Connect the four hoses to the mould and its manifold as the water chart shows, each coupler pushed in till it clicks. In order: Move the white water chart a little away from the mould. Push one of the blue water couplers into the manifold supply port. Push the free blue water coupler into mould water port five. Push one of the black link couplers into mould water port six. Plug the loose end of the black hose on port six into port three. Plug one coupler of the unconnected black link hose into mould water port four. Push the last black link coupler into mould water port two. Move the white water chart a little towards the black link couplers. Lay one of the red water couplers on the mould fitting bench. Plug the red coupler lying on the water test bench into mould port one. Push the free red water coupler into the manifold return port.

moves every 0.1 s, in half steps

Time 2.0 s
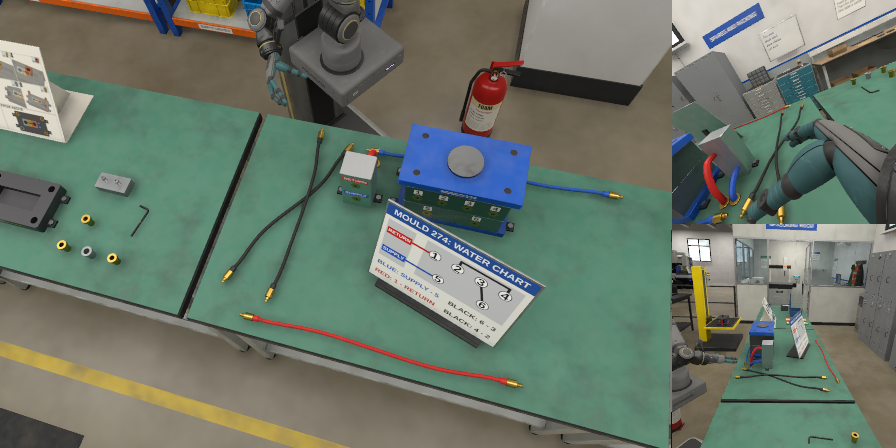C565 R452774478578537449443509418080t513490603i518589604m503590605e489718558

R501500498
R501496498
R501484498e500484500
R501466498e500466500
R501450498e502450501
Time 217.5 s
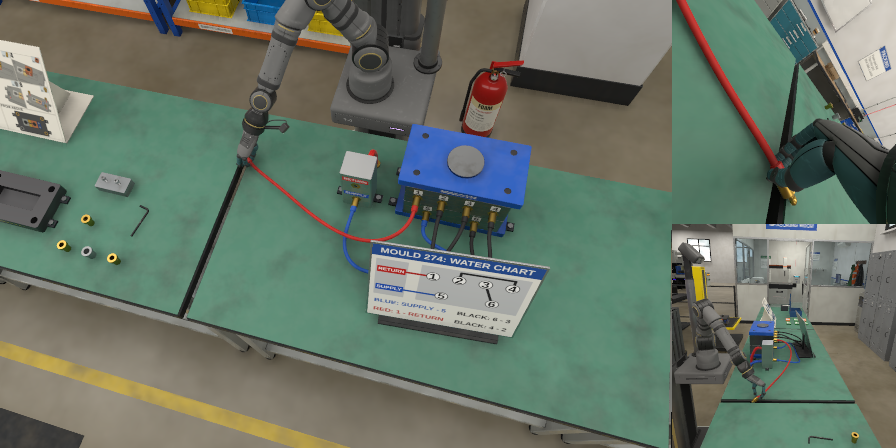C565 R414813444486599506445497417009t512526605i514549606m504548605e473712503

hold
Ri503481492
R501494496503500497500
R506470489505500493500
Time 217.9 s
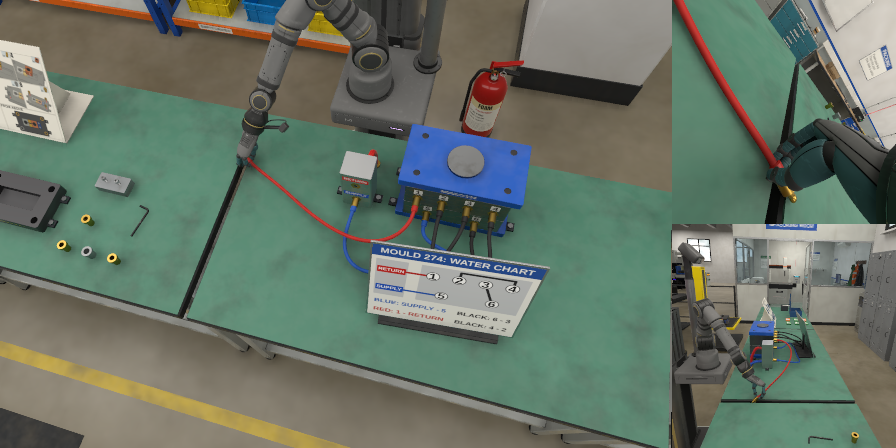C565 R414813444487599507445498417008t513526605i520547606m504548606e473712502

R515454472507502486500
R522448459510508479500t503526490i496484493
R529454447515514474500t502521493i496487495m500493497
R539460432518522472500t502523491i498484493m500492496
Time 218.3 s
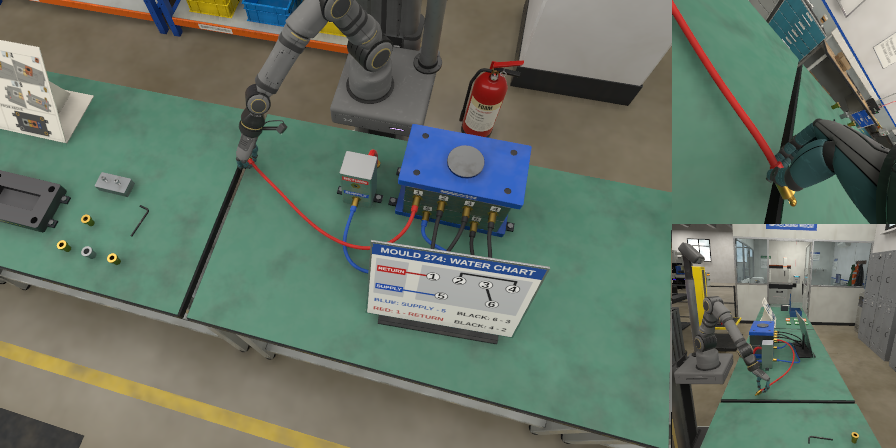C565 R418805438499599512442510419009t512526605i515548606m504548606e482709491

R548460420521528473500t503526490i502482493m500492496
R556460408519534473500t503528488i501480491m500491495
R560460399517536476500
R564460396514538481500m500491496
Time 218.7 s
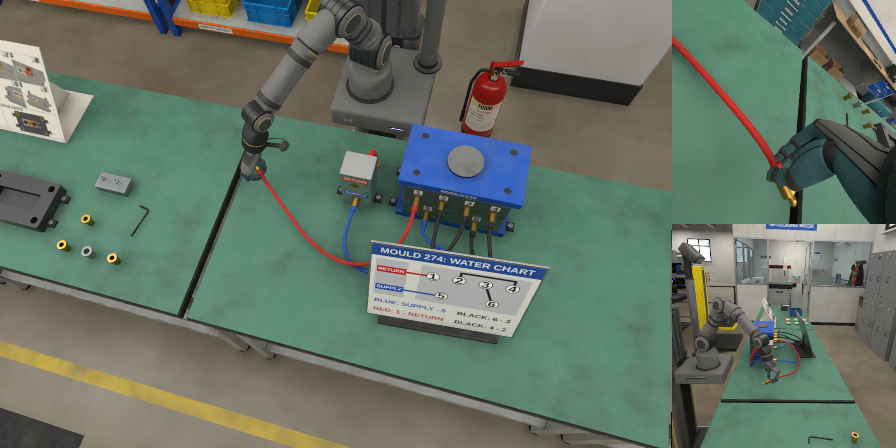C565 R428799423517596521431527433009t513526605i516548606m504547605e488712480

R568460395511538485500
R574460398507540492500
R581462403504540499500
R592466413501540504500
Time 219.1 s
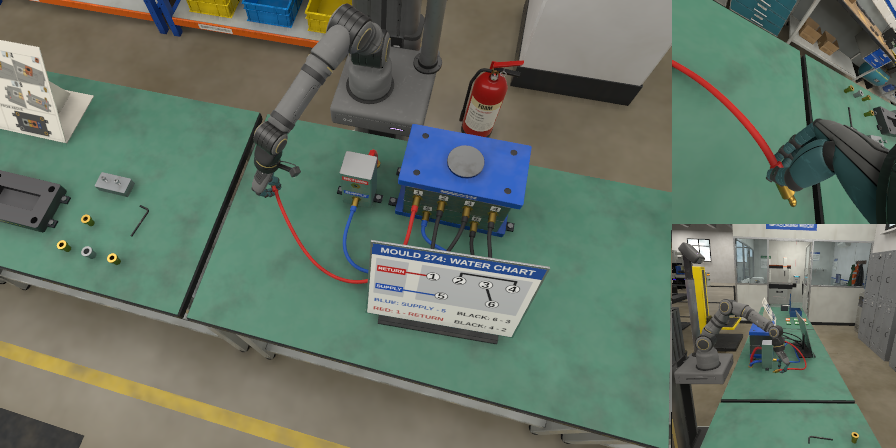C565 R440792406526594521419533451008t513527605i516548606m503547605e493715472

R602470421500540508500
R607474436500540510500
R613478445499540513500
R617482454499538516500
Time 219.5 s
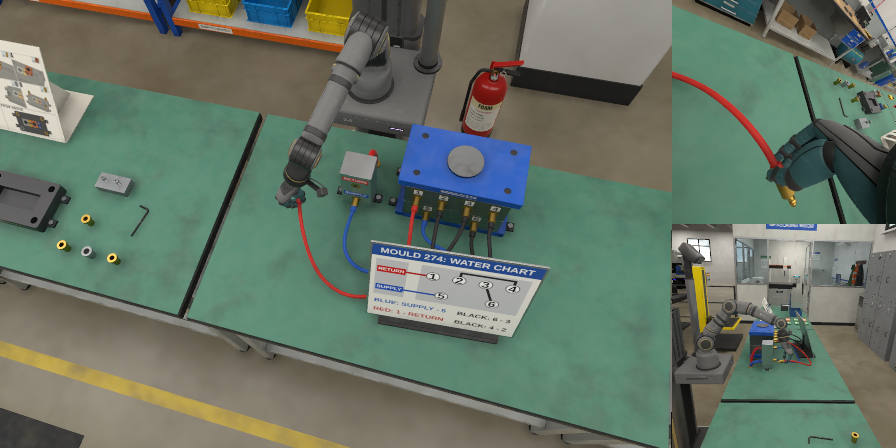C565 R458788396524596515409528470008t513527605i516548606m503547605e503717467

R618484458500538518500
R618486460502538520500
R617486463502538518500
R609488466501536512500
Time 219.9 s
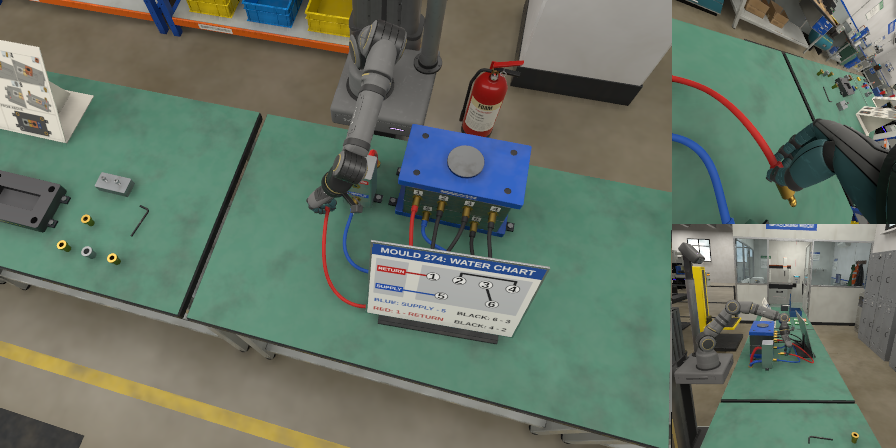C565 R477786389516598511402517491008t513527605i516548606m503547605e513720464

R594490472501530506500
R563494480500520502500
hold
hold
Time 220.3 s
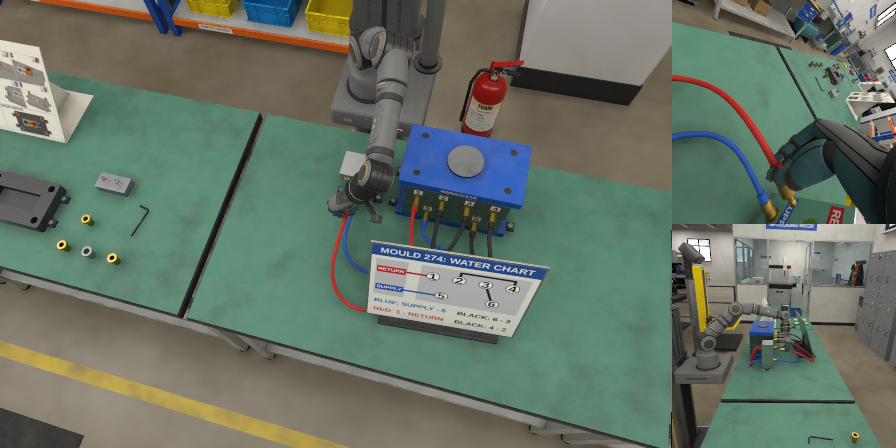C565 R488785386515598510401515502008t513526605i516548606m503547605e518725461

hold
R498498500500500498500
hold
R502496510500496498500
R507496525500490500500
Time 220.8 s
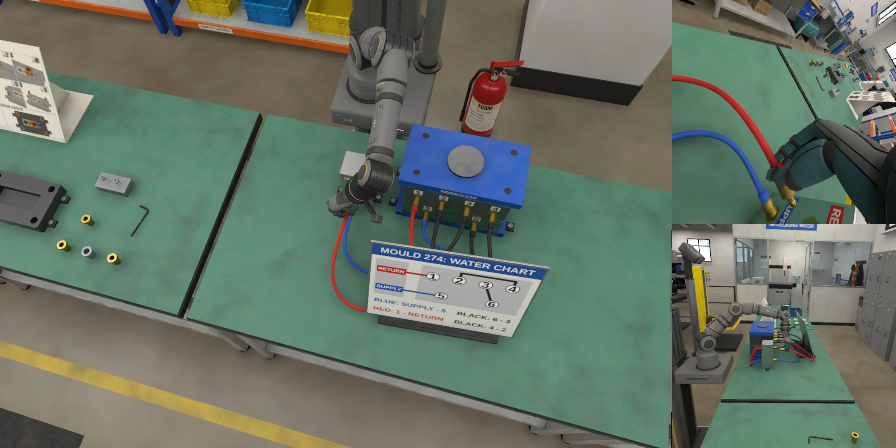C565 R488785386516598510401516502008t513527605i516548606m503547605e518724461

R510496537498488500500
R510496539500490500500
R507498531
R505498523
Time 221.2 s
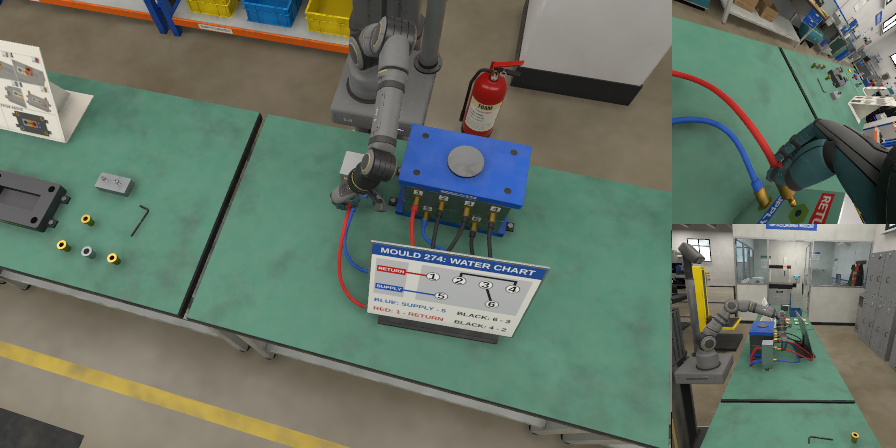C565 R490785392516598510401516496008t513527605i516548606m503547605e519719467

R504500520
R504498518
R501498514
hold
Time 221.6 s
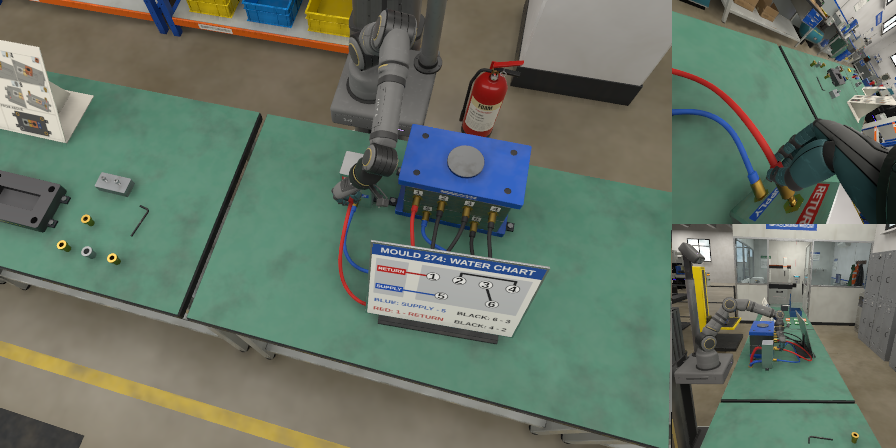C565 R490785395516598510401516496008t513527605i516548606m503547605e519717469

hold
hold
hold
R501500506t504531486i500478490m501490495
R503500512t504536482i500475487m501488494
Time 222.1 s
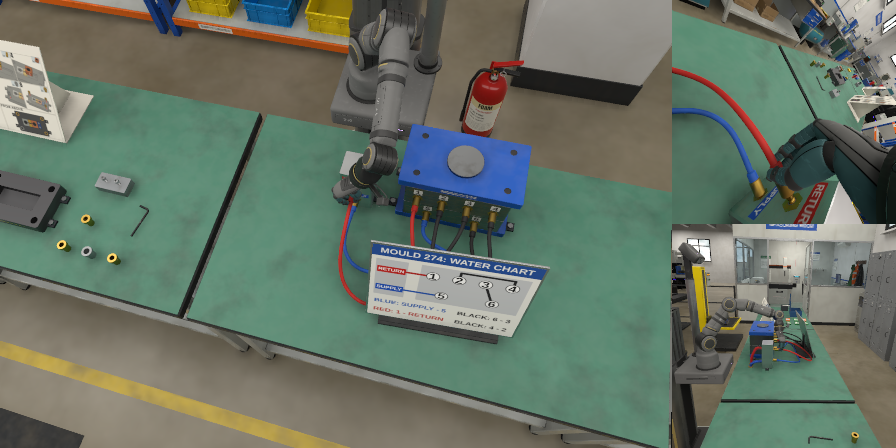C565 R490785395516598510401516496008t513527605i517548606m502547605e519717470

R504500518t504536481i499474487
R504500520t504537481m502488494
R505500522
R507500521
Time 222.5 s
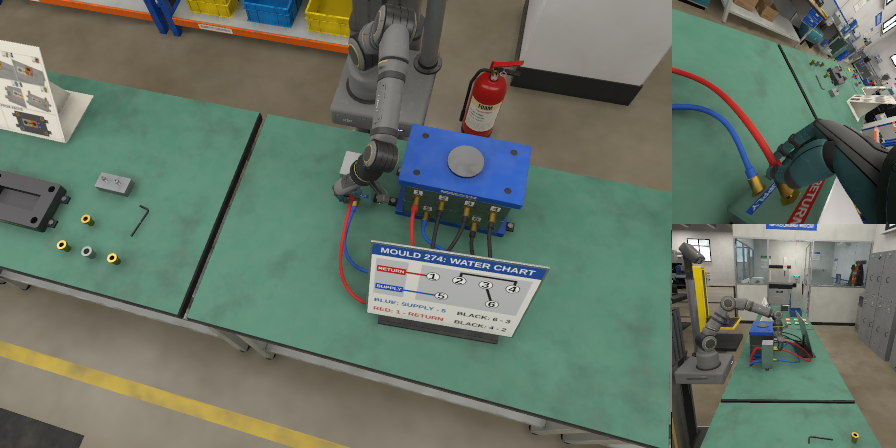C565 R491785397515598510401516496007t514528605i519549607m502547605e519715472

R507500521
R505500522i497472486m502487494
R504498520
R504500518
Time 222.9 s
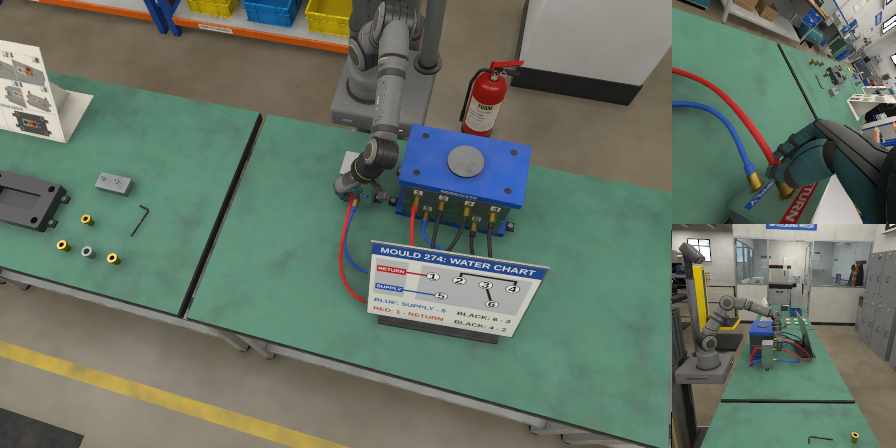C565 R491785398515598510401516496008t516528605i519550607m504548606e519714474

hold
R503500514
R500500502
R496500491
R496500491
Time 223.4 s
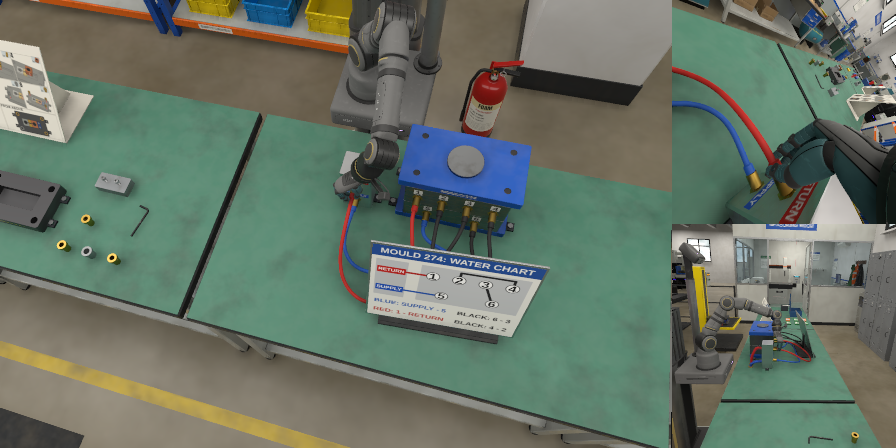C565 R491785398515598510401516496008t516528605i519549607m505548606e519715473

hold
hold
R499500494
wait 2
R498500498500500500500
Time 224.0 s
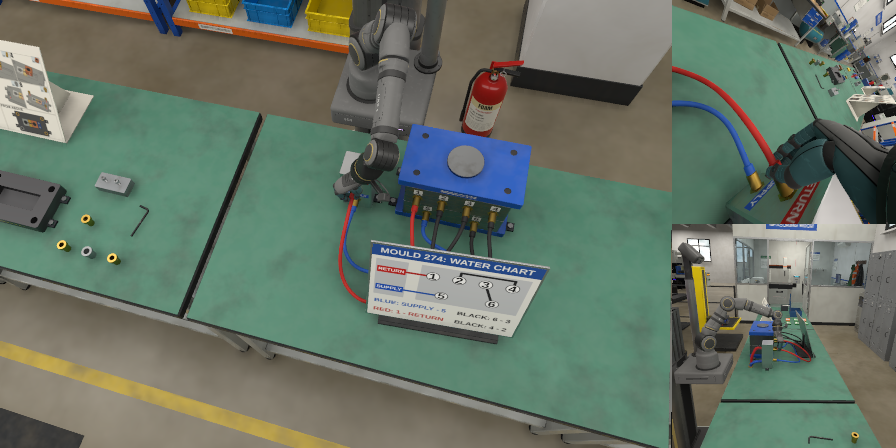C565 R491785398516598511401516496007t515528605i518549607m505548606e519715472

hold
hold
hold
R498500498
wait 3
Ri497473487m500486493
Rt501526488i498481491m500492495
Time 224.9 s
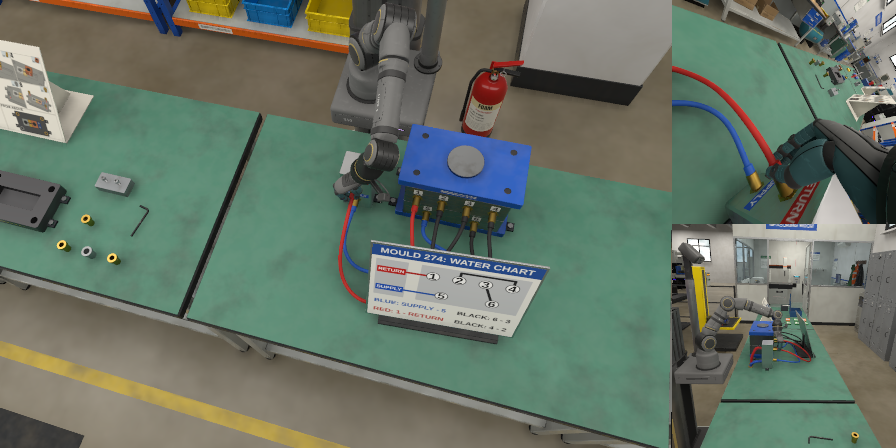C565 R491785398515598511401516496008t515528605i518549607m506548606e519715472

Rt498508497i499497497m498502498
Rt497497499i499507499m498508500
Rt497495499i498509499m499509500
Rm499508500
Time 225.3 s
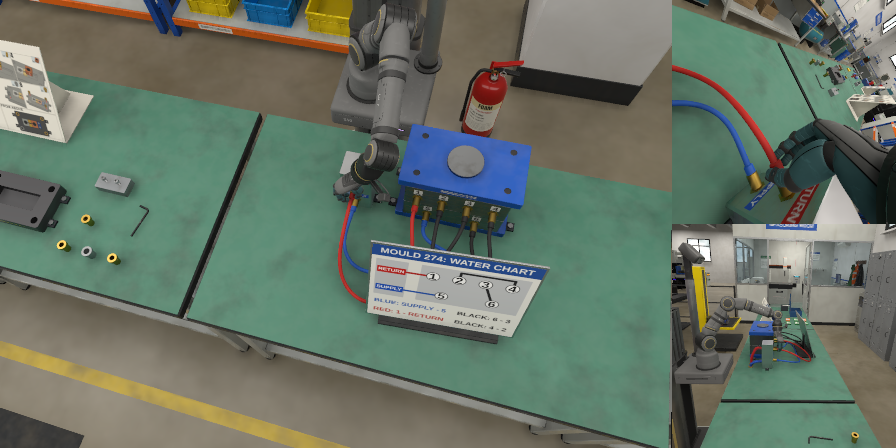C565 R491785398515598511401516496016t514525605i518554606m505554605e519715472

Ri499503499m499503500
Rt500499500i499500500m499500500
R498494500t500497500i500503500m500502500
R493470495t500496500i500504500m500504500
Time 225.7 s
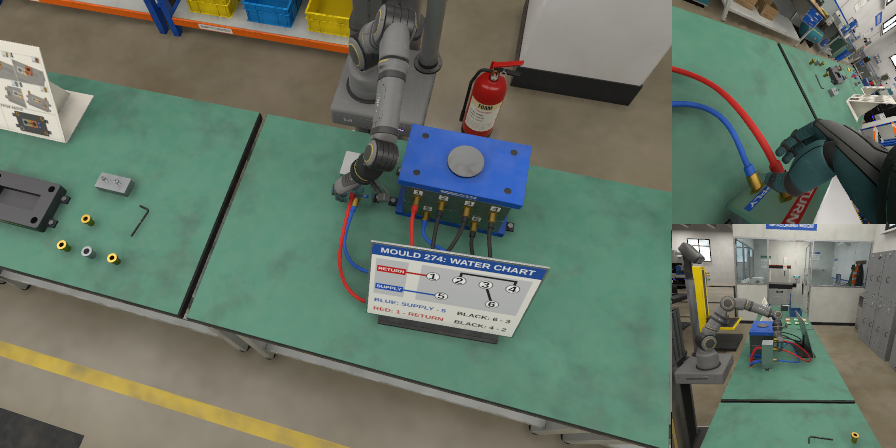C565 R491785398515598511401516496024t513521604i518558605m504558605e519715472

R486442491498500500500
R476416493m500502500
R463404500t500497500i500503500m500503500
R449394511t500492500i500508500m500508500
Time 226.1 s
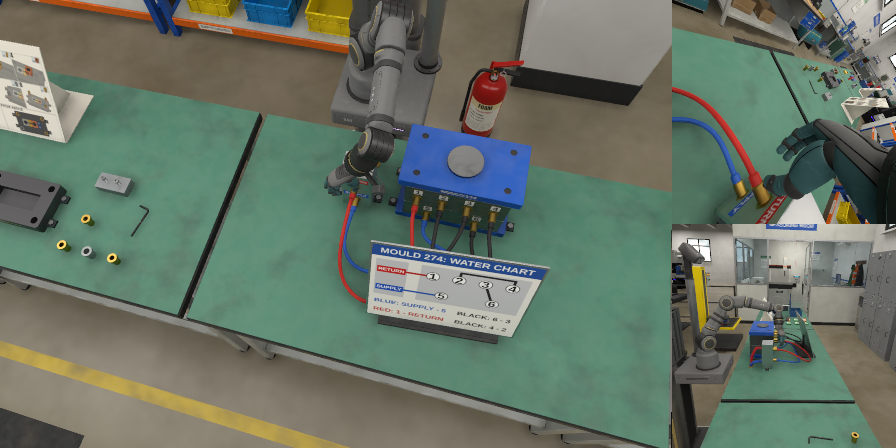C565 R487771397515598510401516496032t512517604i518562605m504562605e517714473

R436390518t500486500i500513500m500513500
R427386524t500487500i500512500m500512500
R429394523
R448426517
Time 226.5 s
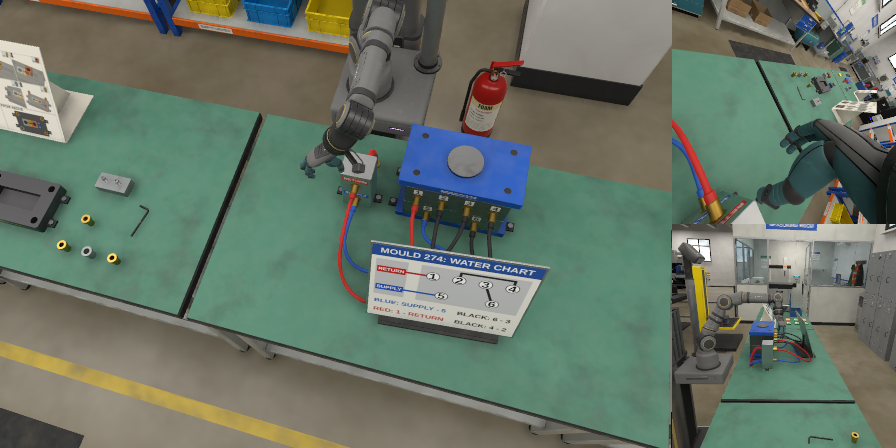C565 R476753400515598510401516496058t512504604i518575605m503575605e513712475

R473462510
hold
R496496501
hold
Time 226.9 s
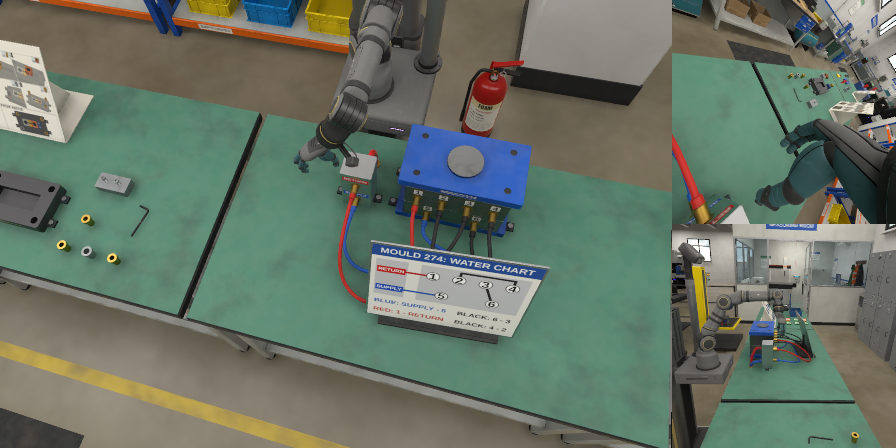C565 R474750401515598510401516496060t512503604i518575605m503575605e511712476

hold
hold
R500500500
hold
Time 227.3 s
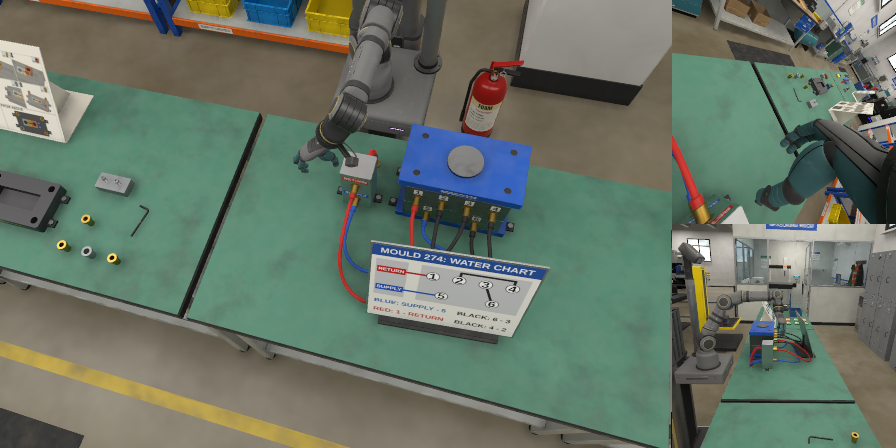C565 R474751401515598510401516496060t512503604i518575605m503575605e511712475

hold
hold
hold
hold
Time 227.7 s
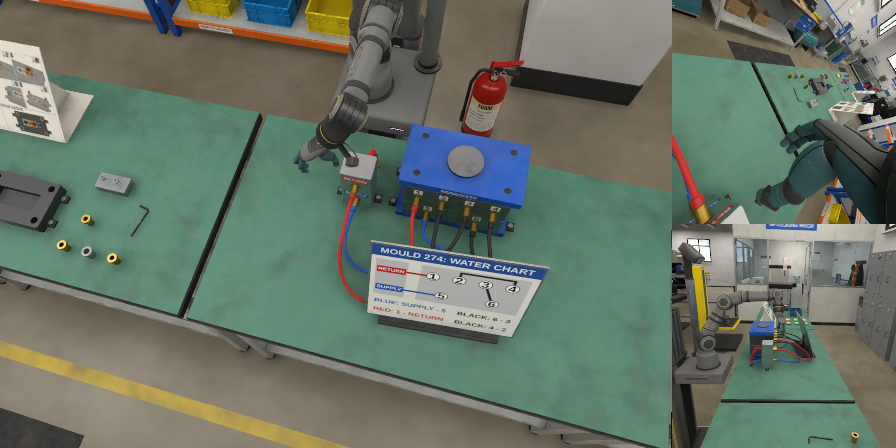C565 R474751401515598510401516496060t512503604i518575605m503575605e511712475

done
